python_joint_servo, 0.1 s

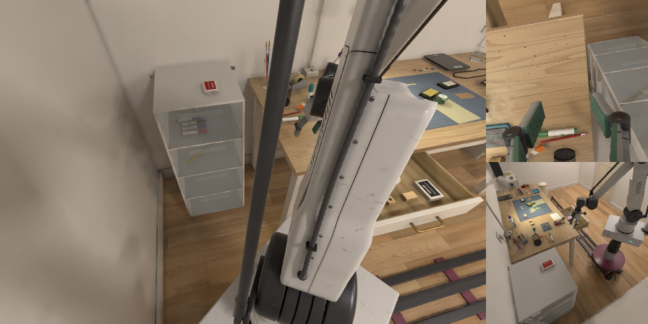R joints 67 18 142 9 76 -33, 285 -491 242, 24 -17 -96, 57 82 0, 60. Torso joints 253. Base. Camera 32 141 780, 45 -50 -74, -75 -66 0
arm.servo_j([1.162, 0.311, 2.478, 0.160, 1.321, -0.573])
arm.gripper.move(0.060)
torso.move(0.253)
base.move(0.000, 0.000, 0.000)

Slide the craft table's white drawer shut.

arm.servo_j([1.324, 0.292, 2.548, 0.229, 1.315, -0.745])
arm.gripper.move(0.058)
